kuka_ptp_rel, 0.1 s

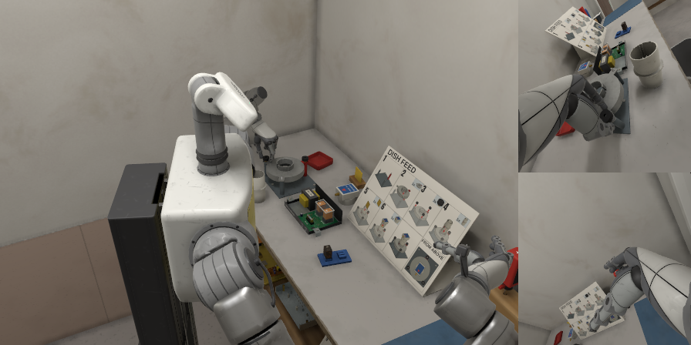R joints 29 42 -5 110 -97 57 -116, 578 -105 436, -7 97 -24, 99 4 -12, 104, tips 9 -10 133, 25 112 135, 7 113 135, -11 113 131. L joints -14 58 53 52 81 -103 -97, 181 828 91, 0 0 -100, -76 65 0, 18, tips 15 -27 134, 17 -74 135, 7 -48 68, -11 -47 60. Torso joints 811. Base. Camera 145 -897 1165, 0 83 -55, 100 -3 -4

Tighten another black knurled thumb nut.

R: PTP_REL {A1 -0.04, A2 0.04, A3 0.06, A4 0.10, A5 0.02, A6 0.01, A7 0.05}
L: PTP_REL {A1 -2.38, A2 -3.49, A3 3.48, A4 6.51, A5 -1.05, A6 3.68, A7 9.56}
L: GRIP(17.9)
L: SET_middle({middle_x 0.0, middle_y 1.0, middle_z 2.1})
L: SET_ring({ring_x 0.0, ring_y 1.0, ring_z 2.0})
